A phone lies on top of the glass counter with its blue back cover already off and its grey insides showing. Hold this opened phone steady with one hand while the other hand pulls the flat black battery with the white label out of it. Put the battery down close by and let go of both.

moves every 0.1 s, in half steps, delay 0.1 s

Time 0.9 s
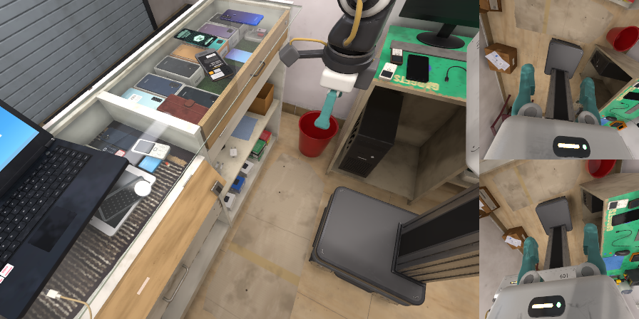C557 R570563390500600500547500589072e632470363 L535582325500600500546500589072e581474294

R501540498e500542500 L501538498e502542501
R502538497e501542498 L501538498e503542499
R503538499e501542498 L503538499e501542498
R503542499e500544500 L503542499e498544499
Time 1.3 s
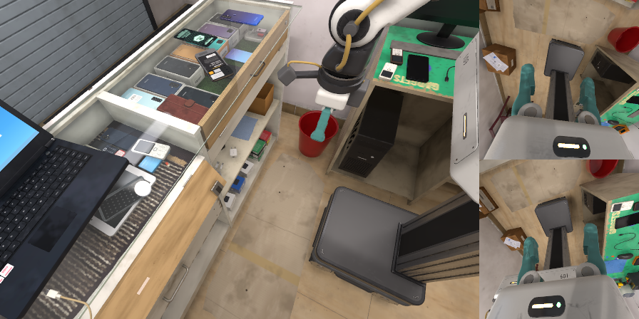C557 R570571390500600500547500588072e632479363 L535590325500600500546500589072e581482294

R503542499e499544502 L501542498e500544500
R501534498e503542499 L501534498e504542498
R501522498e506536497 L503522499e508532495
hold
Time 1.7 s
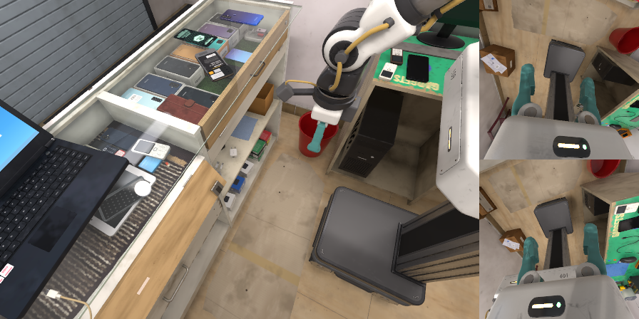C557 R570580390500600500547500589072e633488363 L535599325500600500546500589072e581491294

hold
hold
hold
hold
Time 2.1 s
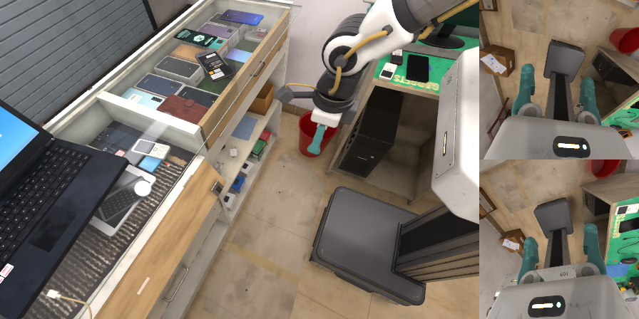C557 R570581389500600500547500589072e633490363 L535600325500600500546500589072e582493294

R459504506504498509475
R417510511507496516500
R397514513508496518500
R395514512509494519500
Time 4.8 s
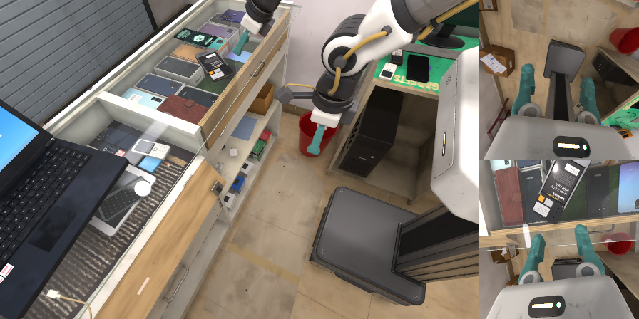C557 R494591401453587518535500594047e589517373 L535600325500600500546500589072e582493293

hold
hold
R471520513505500512500
R440542527509500524500
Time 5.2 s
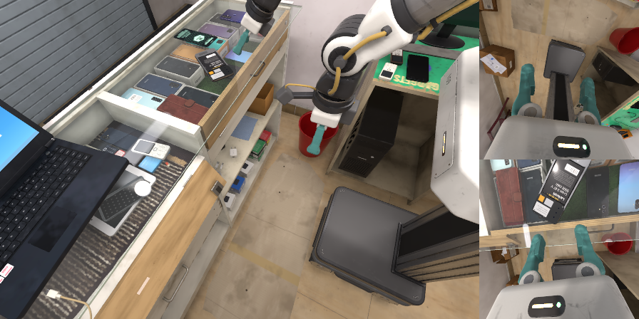C557 R493591401452586518535500594047e589517372 L535600325500600500546500589072e582493294

R426554535510500529500
R426552535510500529500
R433548530509500524500
R446540524505500515500 L503498499
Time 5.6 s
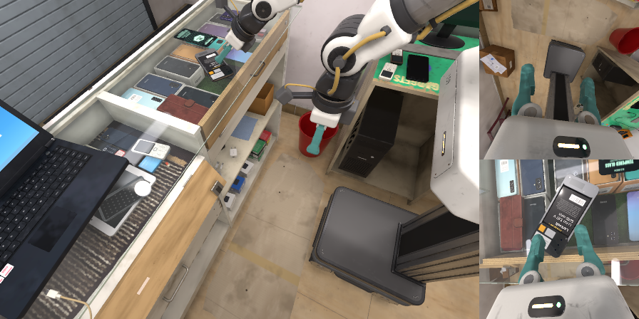C557 R478602408438575524535500594047e581532375 L535600325500600500546500589072e582493294

R471524513502500508500
R492508505
hold
hold
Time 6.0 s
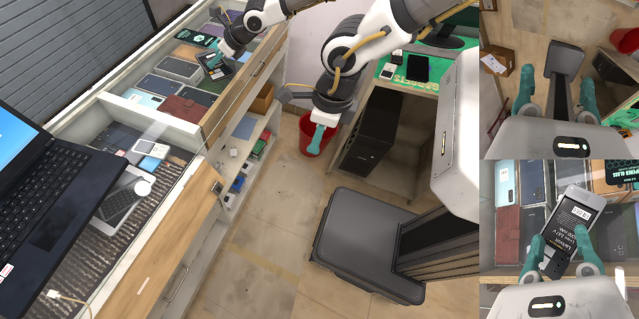C557 R472607411434571525535500594047e578545377 L535600325500600500546500589072e582493293

hold
R502502501
R502506501
R503508499
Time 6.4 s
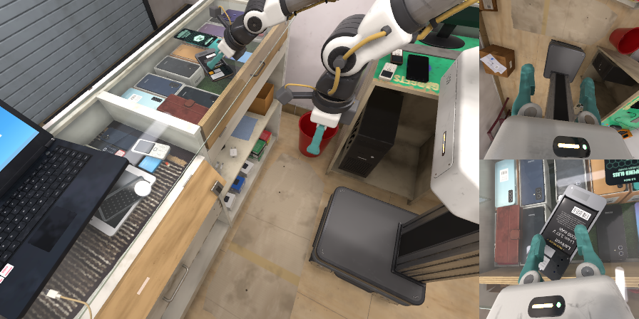C557 R472607411434571525535500594047e578545377 L535600325500600500546500589072e582493294

R504508498
R504508498
R503508499
R503508499
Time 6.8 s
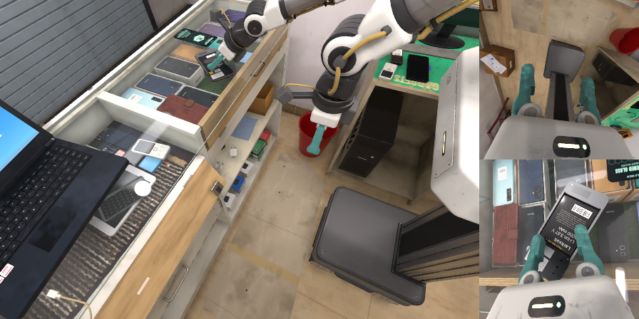C557 R472609411434571525535500594047e578546377 L535600325500600500546500589072e582493293

R503498499
hold
hold
hold
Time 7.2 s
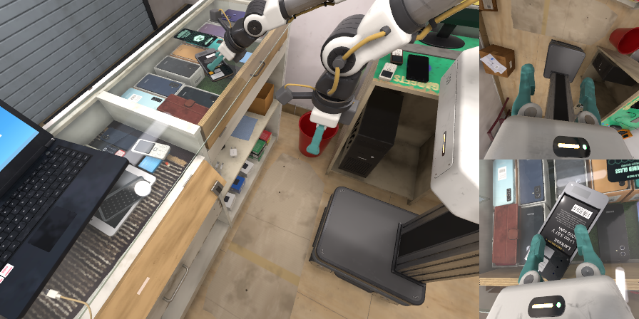C557 R472609411434571525535500594047e578547377 L535600325500600500546500589072e582493294

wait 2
R503502499
R507506500500498500500
R523508493500486500500
R541510485501472498500
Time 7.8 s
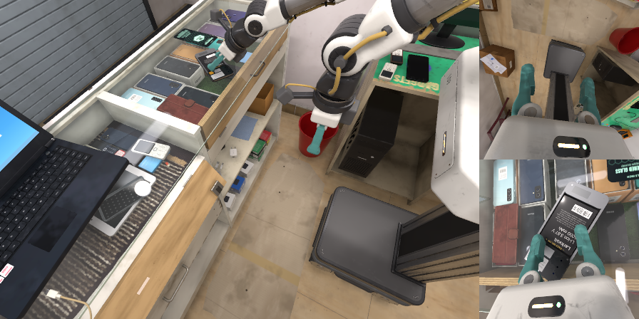C557 R473609411433570524534500594047e578546377 L535600325500600500546500589072e582493294

R553510478501464498500
R555510474499460497500
R553510473499460497500
R552510475499460497500
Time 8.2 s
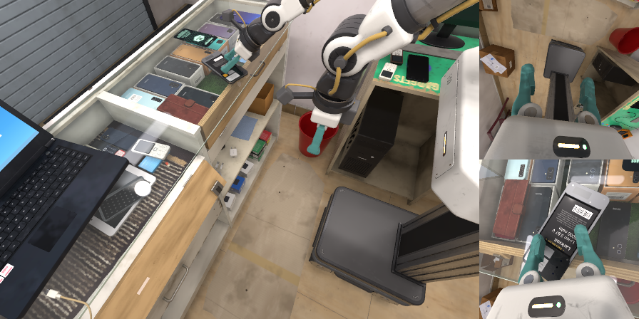C557 R482609406429570507510500600047e585535387 L535600325500600500546500589072e582493294

R553510473499458497500
R553510473499458497500
R555510474499460497500
R551508477499462497500
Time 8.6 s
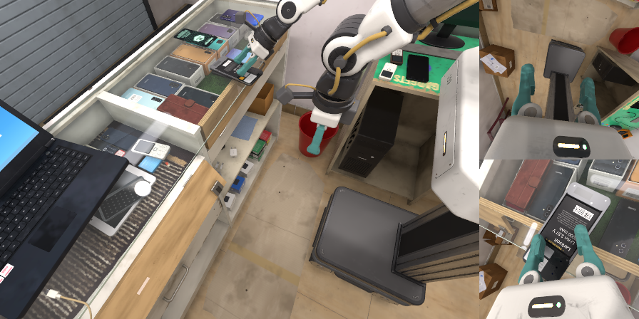C557 R492609401430570488482499598047e595533402 L535600325500600500546500589072e582493294

R532508484501474498500
hold
hold
hold
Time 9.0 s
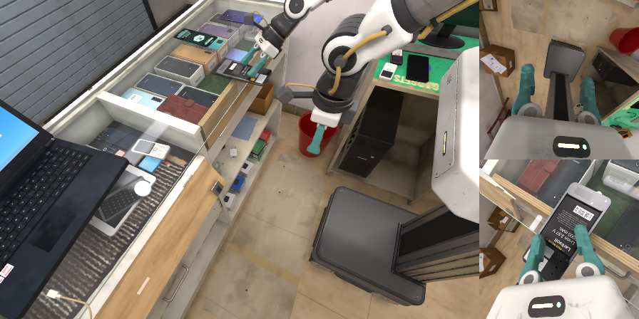C557 R497609399432570478468499595047e602535409 L535600325500600500546500589072e582493294

R504492498 L484482500509494512468
R506478497503500499497 L466464503517488522500
R510466494516502505500 L460454502521484527500
R519466491527502509500 L460454502521484527500
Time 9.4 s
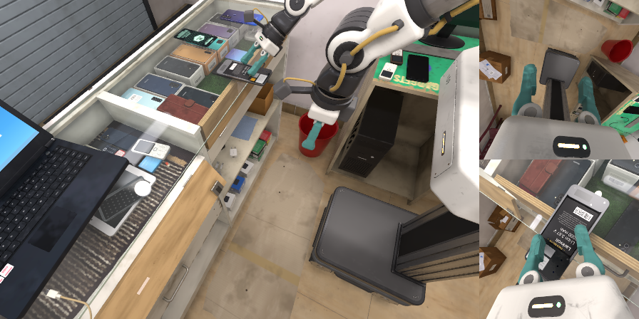C557 R498607399432570479469498595047e602534408 L531596326490599508542497591056e585492291

R523468488534504513500 L458454501523484528500
R523472488534504513500 L457454502522484529500
R522478487534504513500 L460454502520484528500
R520484486534504513500 L459454503520484528500
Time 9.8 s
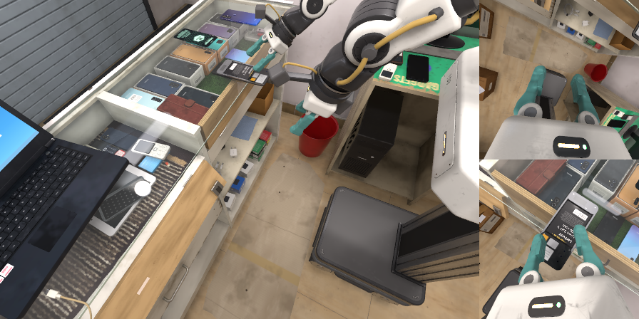C557 R502601396426567497472473592044e603519398 L522586326469593521532490594040e591490286

R518488485536504514500 L457454502523484528500
R516492484536504514500 L457454502523484528500
R517496482535506516500 L460456502520484528500
R517500482533506515500 L463460504521486527500
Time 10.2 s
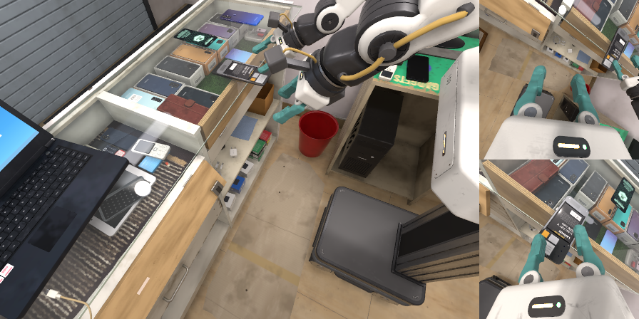C557 R506599393420558514478449583044e599509379 L512577327449581530524480595040e595490283

R515502486529504510500 L470470508519488523500
R511502490524504507500 L476480505512490519500
R511502490519504507500 L479484504511490516500
R512502488520502509500 L479486504512492514500e487502495
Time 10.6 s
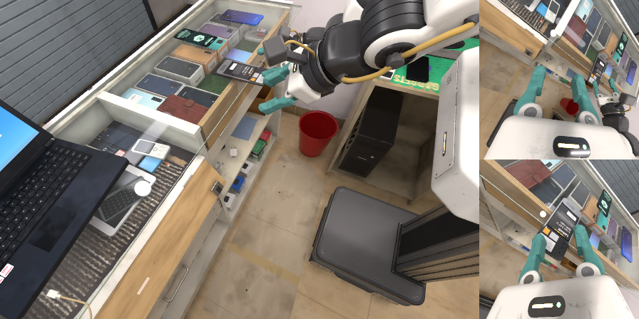C557 R508599390416548527485432572044e595509367 L505571328435568533519472594040e596489282

R514502485524502510500 L477488507517494515500e484502504
R515502483528504512500 L474488513525496517500e483502525
R515502483530504513500 L474490517530502513500e485504545
R515504486530504513500 L480496518530510504500e483506548
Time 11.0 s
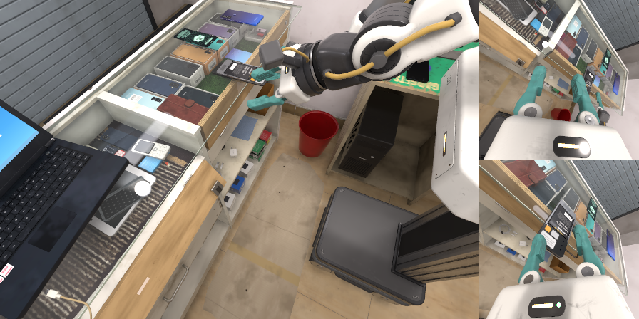C557 R511599387414536536491420559044e593511361 L500569330427557539518461590040e593490284

R515506486530504513500 L484502516530514497500e476512549
R514508488531506514500 L485506517534516494500e466516554
R513510487534506513500 L483510520535518495500
R511514490536504514500 L482512519535516495500
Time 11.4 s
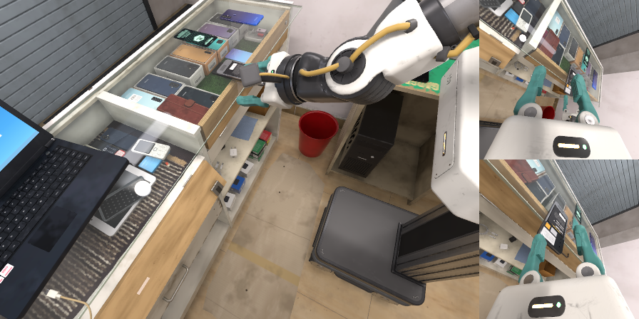C557 R514601385413519545500408540044e588517355 L496570333434547558526442577040e589492294

R510518492536504514500 L483516520535516495500
R508520495533504515500 L484516523535516495500
R506522497535504516500 L484516523535516495500
R505526499535504516500 L482516522534516497500
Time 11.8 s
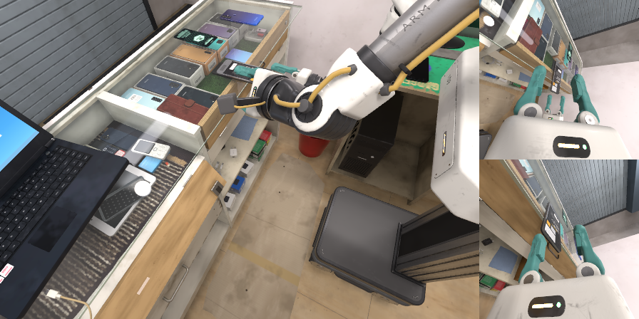C557 R515605383413498549510402515044e582529349 L492574338443533575531424557040e578499306

R504526498533504515500 L483518520536516498500
R503526499534504513500 L483518520536516498500
R504520500526504511500 L483516520534516497500
L485516521534516497500
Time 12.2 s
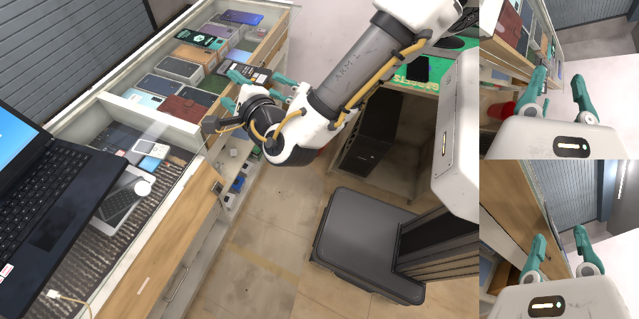C557 R515611383416478549520402490044e577545345 L488578343453514587534411532040e564509311

L485516521535516495500
L484516519534516497500
L484516519534516497500
L484518519534516497500
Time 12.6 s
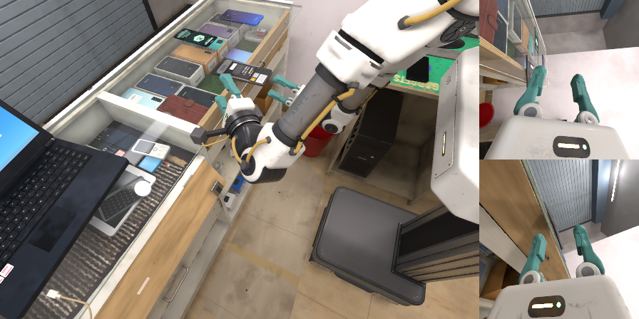C557 R515612383416475549521403488044e577548345 L484582347464492593533406505040e552522311

L489512514525510496500
L496504507513504498500
hold
hold
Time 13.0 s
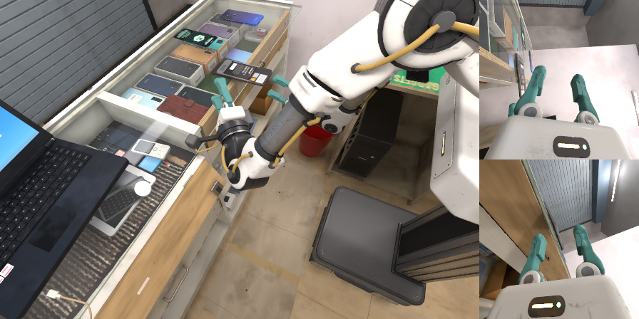C557 R515612383416476549521403488044e577548345 L481584349470479593530405488040e545532310

hold
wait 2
R502500501 L504496500
hold
hold
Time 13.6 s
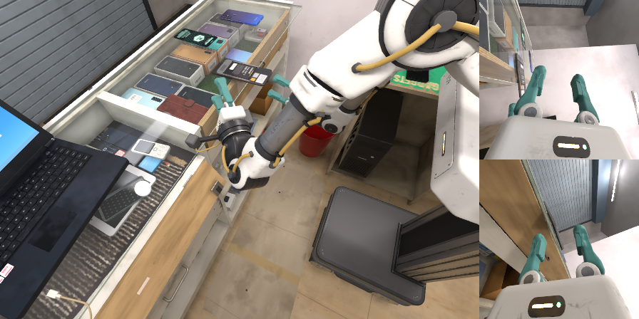C557 R515612383416475549521403488044e577548345 L482584349470479593530405488040e545532310

L503498502
hold
R498498503
R484498511500498500500
R471498518500496500500
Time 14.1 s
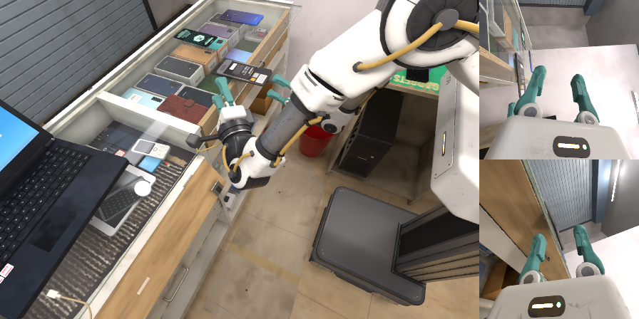C557 R514612383416475549521403488044e577549345 L482584350470479593530405488040e545532310

R465498524500496500500
R465498524500496500500
R465498524
R467498520500496500500
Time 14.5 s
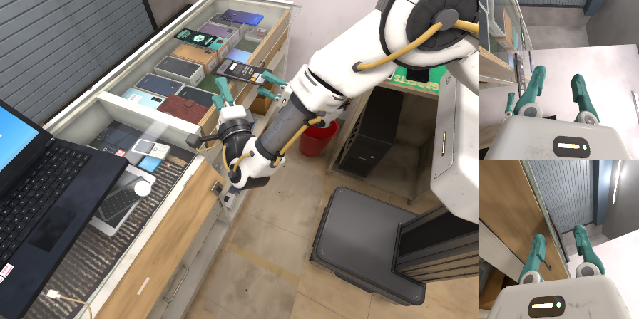C557 R507612388415475546522403488044e576551348 L482584350470479593530405489040e545532310

R481498512
hold
hold
R502498501500500500460
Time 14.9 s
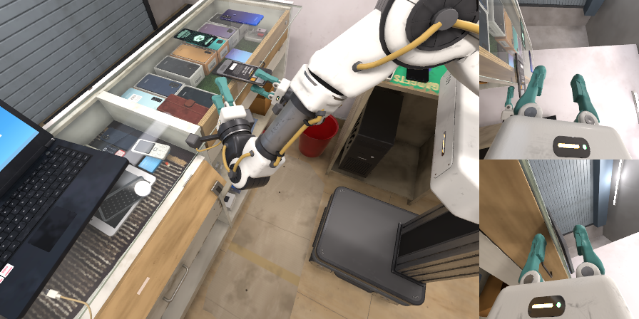C557 R503612390414475545522403488044e576553350 L482584350470479593530405488040e545532310

R502498501500500500460
R502498501500500500460
R503498499500500500462
hold
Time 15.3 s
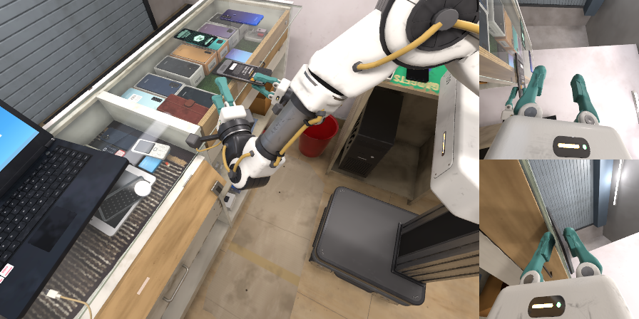C557 R503611390414475545522403488006e576552350 L482584350470479593530405488040e545532310

hold
hold
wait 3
R505466499500498500500
R510434499
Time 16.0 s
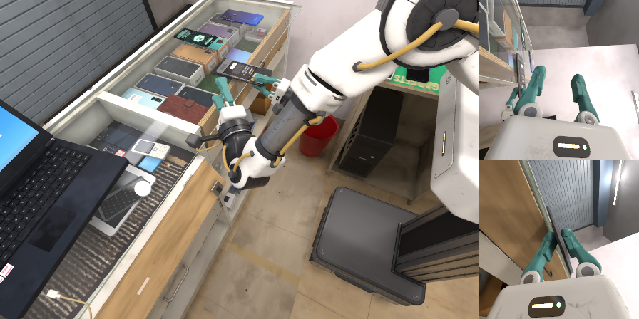C557 R503611390414476545522403489006e576552350 L482584350470479593530405488040e545532310

R517416499500496500500
R525420501501494503500 L509496505
R549434508501484503500 L527496530500508500500e509502519
R574450516501476503500 L548498556500516500500
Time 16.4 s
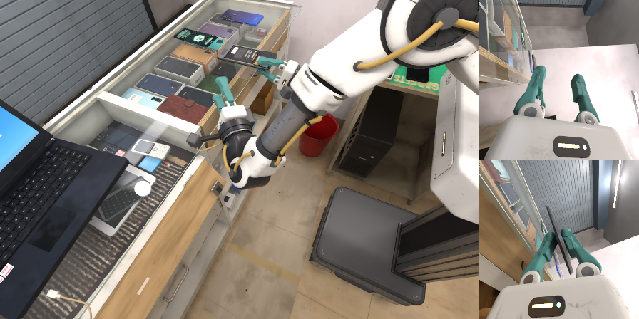C557 R507596390412476541521403490006e578538348 L483584350471479593530405488040e545532310

R591464523501474503500 L562498572499520502500
R592472524501474503500 L564496573499520502500
R595476524501472503500 L562498572500520500500
R592478522501474503500 L559500570500518500500
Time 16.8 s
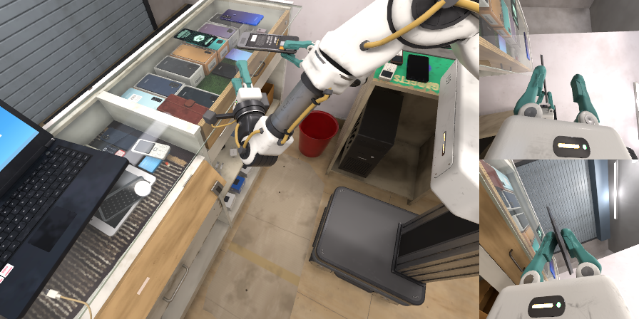C557 R525589394406477523523403494006e581530349 L495584365484479597529406484040e550531316

R570484516501482503500 L544498551500514500500
R548488510501488503500 L532498533500510500500
R537490508501490503500 L523498523500508500500
R534490509501490503500 L522498522500506500500
